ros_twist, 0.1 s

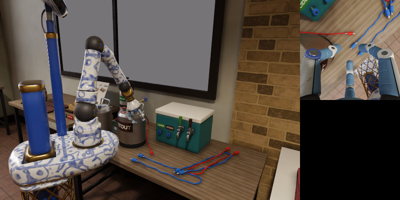R 418 155 258, 37 -12 -92, -68 -71 -18, 45, tips 0 -30 147, 26 15 146, -27 15 147. Base. Camera -76 -1045 752, 41 87 -26, 91 -42 1

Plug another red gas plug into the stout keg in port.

twist: {linear: {x: 0.114, y: -0.046, z: -0.186}, angular: {x: -0.36, y: 0.27, z: 1.24}}
gripper: {position: 0.045}
thumb: {thumb_x: 0.000, thumb_y: 0.000, thumb_z: 0.000}
index: {index_x: 0.000, index_y: 0.000, index_z: 0.000}
middle: {middle_x: 0.000, middle_y: 0.000, middle_z: 0.000}
cmd_vel: {linear: {x: 0.000, y: 0.000}, angular: {z: 0.00}}
